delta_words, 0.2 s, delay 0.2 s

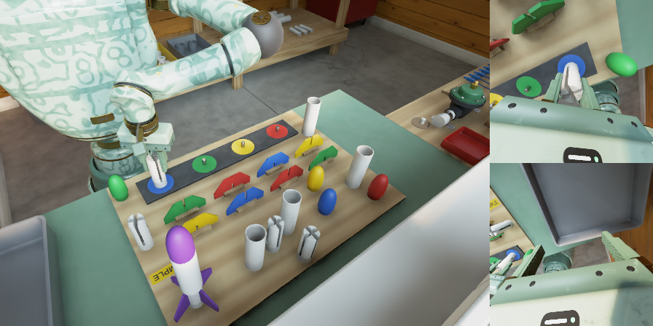R -476 371 253, 0 100 0, -90 0 -43, 110. L -215 530 508, 0 100 0, -100 0 7, 33. Base. Camera 620, 1 71 70, 100 -1 0

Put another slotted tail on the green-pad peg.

R right 0 L down 1 away 1 tipaway 0 open 18 B500500500
